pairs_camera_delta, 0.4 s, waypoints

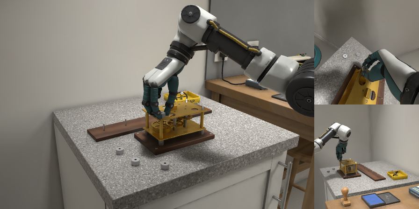R 13 19 717, 0 94 33, -84 18 -51, 13, tips 15 33 124, 24 61 126, 6 61 126, -10 40 66, -21 39 59. Base. Camera 1227, 0 -95 -32

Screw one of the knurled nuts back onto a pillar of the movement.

position x=+1 y=+0 z=+0 rotation rx=-0.2 ry=+48.6 rz=+17.1 grip=-13 thumb thumb_x=+3 thumb_y=+19 thumb_z=-7 index index_x=-2 index_y=-12 index_z=-4 middle middle_x=-1 middle_y=-10 middle_z=-5 ring ring_x=+0 ring_y=+0 ring_z=-4 little little_x=+1 little_y=+1 little_z=-4 | base forward=+0 left=+0 turn_left=+0.0
